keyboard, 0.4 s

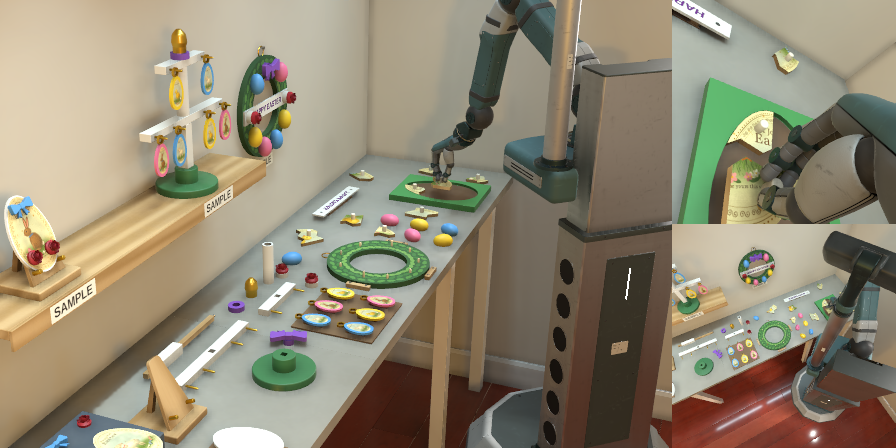R 312 971 2677, -2 100 -1, -61 0 79, 4, tips 16 36 124, 24 54 125, 6 56 125. Base. Camera 1046, 0 39 92, 100 -1 0

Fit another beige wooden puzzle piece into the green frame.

> d59 f4 w22 e7 x4
